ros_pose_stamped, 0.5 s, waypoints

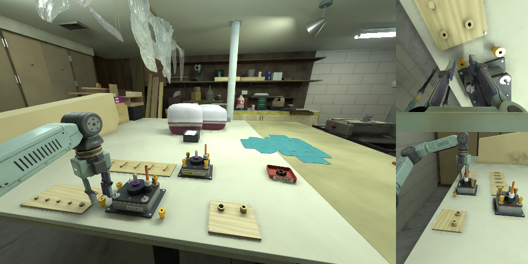R 710 134 47, 0 0 -100, 65 -76 0, 29. Base. Camera 243 -35 376, 89 -36 -28, -37 -93 0
pose: {position: {x: 0.7095, y: 0.1338, z: 0.0467}, orientation: {x: -0.939, y: -0.345, z: 0.000, w: 0.001}}
gripper: {position: 0.0288}
base: {forward: 0.0000, left: 0.0000, turn_left: 0.000}

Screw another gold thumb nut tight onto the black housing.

pose: {position: {x: 0.7096, y: 0.1337, z: 0.0413}, orientation: {x: -0.939, y: -0.345, z: 0.000, w: 0.001}}
gripper: {position: 0.0138}
base: {forward: -0.0001, left: -0.0001, turn_left: 0.000}
